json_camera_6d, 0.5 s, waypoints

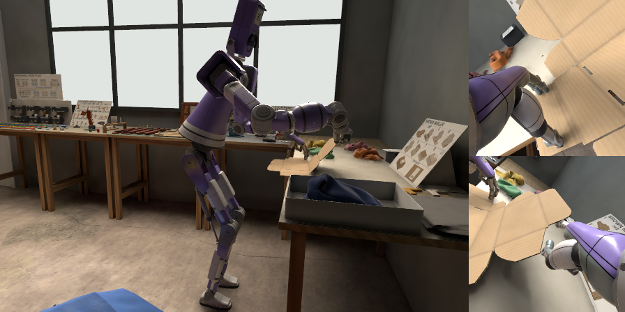R 471 -25 1369, 10 93 34, 58 -33 74, 1, tips 31 75 95, 27 144 97, 5 40 64, -10 38 58. L 361 5 1780, 0 98 20, -98 -5 22, 86, tips 14 5 124, 23 -94 126, 6 -99 125, -10 -42 58. Base. Camera 1165, 2 -98 -20
{"right": {"position": [0.471, -0.025, 1.369], "rotation": [-0.805, -0.125, 0.580, 0.584, -0.335, 0.739], "gripper": 0.001, "thumb": [0.031, 0.075, 0.095], "index": [0.027, 0.144, 0.097], "middle": [0.005, 0.040, 0.064], "ring": [-0.010, 0.038, 0.058]}, "left": {"position": [0.361, 0.005, 1.780], "rotation": [-0.222, 0.193, -0.956, -0.975, -0.048, 0.217], "gripper": 0.086, "thumb": [0.014, 0.005, 0.124], "index": [0.023, -0.094, 0.126], "middle": [0.006, -0.099, 0.125], "ring": [-0.010, -0.042, 0.058]}, "base": [0.000, 0.000, 0.000]}

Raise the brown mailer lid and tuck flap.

{"right": {"position": [0.397, -0.083, 1.367], "rotation": [-0.957, -0.076, 0.279, 0.289, -0.232, 0.929], "gripper": 0.000, "thumb": [0.032, 0.078, 0.095], "index": [0.027, 0.143, 0.097], "middle": [0.005, 0.040, 0.064], "ring": [-0.010, 0.038, 0.059]}, "left": {"position": [0.358, 0.017, 1.783], "rotation": [-0.220, 0.195, -0.956, -0.975, -0.061, 0.212], "gripper": 0.086, "thumb": [0.015, 0.002, 0.125], "index": [0.023, -0.097, 0.126], "middle": [0.006, -0.098, 0.126], "ring": [-0.010, -0.041, 0.063]}, "base": [0.000, 0.000, 0.000]}
